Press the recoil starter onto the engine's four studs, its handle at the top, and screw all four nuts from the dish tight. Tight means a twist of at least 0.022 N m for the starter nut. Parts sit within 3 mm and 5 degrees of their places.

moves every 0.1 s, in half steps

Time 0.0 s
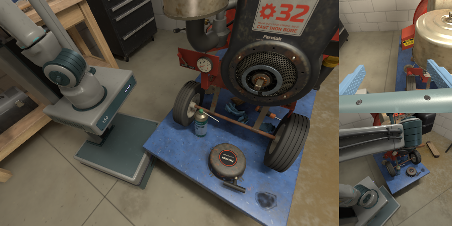C551 R470512362539548579589502455110e376479368

hold
R500504500
R500512500e500512500
R500524500e500526500
R500536500e500538500
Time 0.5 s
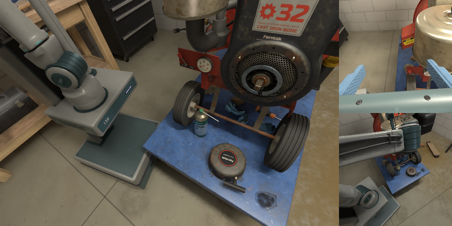C551 R470515362539548579589502455110e376481368

R500546500e500542500
R500552500e500542500
R500548500e500540500
R500542500e500540500
R500540500e500542500
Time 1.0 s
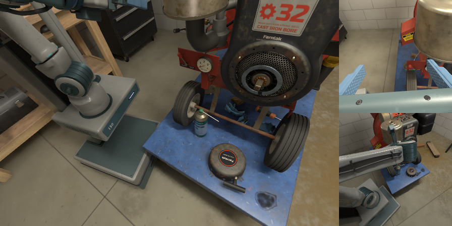C551 R470528362539548579589501455110e376492368

R500542500e500542500
R500542500e500542500
R501542498e500542500
R500540500e500542500
R500540500e500542500
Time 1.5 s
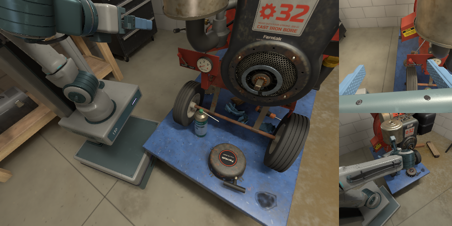C551 R470539362539548579589502455110e376504368

R500540500e500542500
R500540500e500542500
R500540500e500542500
R498540499e500542500
R500536500e500542500
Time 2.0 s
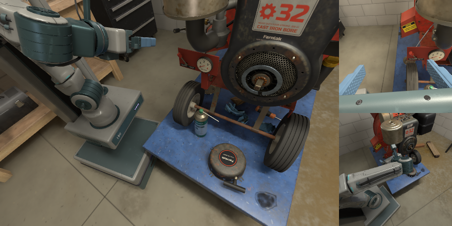C551 R470551362539548579589502455110e376515368

R500526500e500538500
R500512500e500522500
hold
hold
hold
R500502500
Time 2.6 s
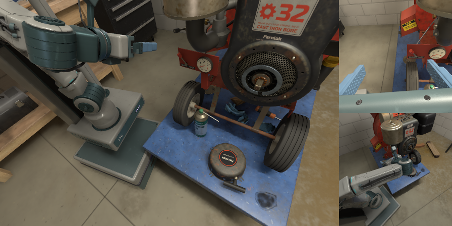C551 R470553362539548579589502455110e376520368

hold
B496500498
B486500493
B474500487
B462501481
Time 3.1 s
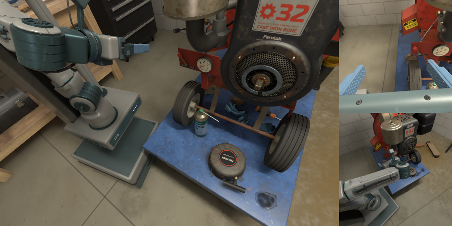C551 R464553363540548578588502453110e371520370

B452501476
B444501472
B438502471
B435502468
R498500499 B435502469
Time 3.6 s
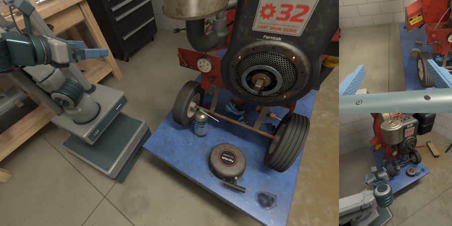C551 R431553366549548573583501444110e342520383

B437502470
B441502471
B448501476
B458501481
B469501485
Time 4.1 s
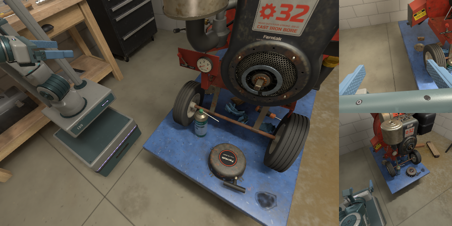C551 R404553372556548568577501436110e315520398

R503500499 B481500490
B493500497
B508500492
B522500478
B536499461
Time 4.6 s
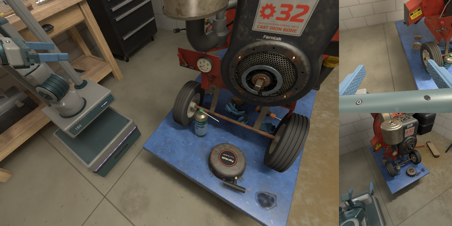C551 R404553367559548565574501432110e314520399

B547498448
R499502497 B556497440
B561497436
B562496436
B559496438
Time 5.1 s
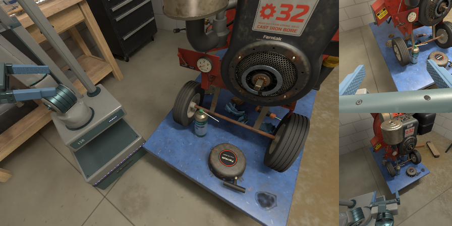C551 R415554328572548550557502418110e334520380

B552497445
B543498457
B531499470
B517499483
R501498503
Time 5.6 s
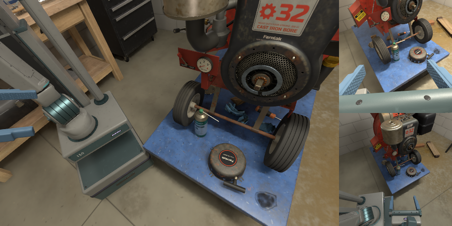C551 R418554305578548541546502411110e345520365

hold
hold
hold
hold
R500514500477490502500
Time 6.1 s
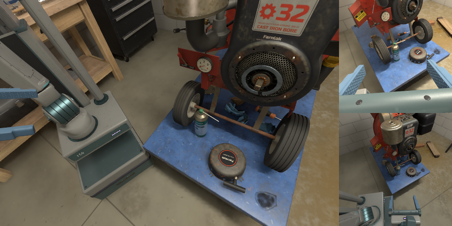C551 R418553306577548541546502411110e345520365

R501530498456480501500
R503534499447474503500
R501534498446472505500
R501534498448470506500
R499534497449468507500
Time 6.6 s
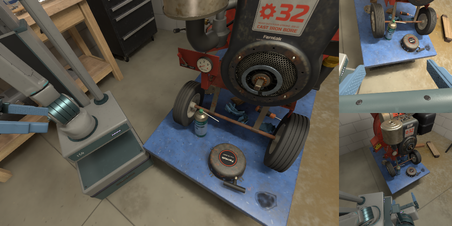C551 R418562306567567532566467432110e343520367

R499532497451466508500
R498532499454466508500
R498534499454464508500
R497534498454462510500
R499534497455462513500
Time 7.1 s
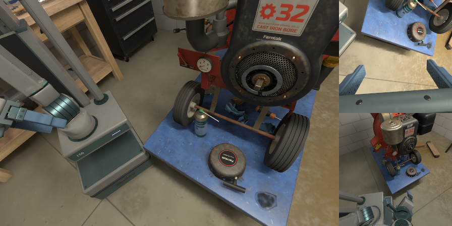C551 R418572305551584517586452482110e340521369

R499536497457460514500
R499538497459458514500
R499540497463458516500
R499542497463458519500
R499542497463458519500
